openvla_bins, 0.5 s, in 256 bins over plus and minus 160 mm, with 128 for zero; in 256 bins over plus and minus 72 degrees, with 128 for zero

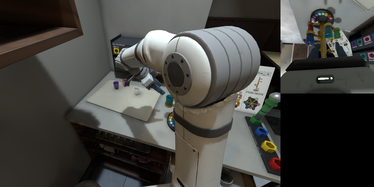R 100 -25 620, 71 50 51, -11 -63 77, 54. Base. Head -6 39. Camera 621, 0 -77 -63

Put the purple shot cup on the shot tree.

48 91 205 124 85 108 124 128 128 128 128 128
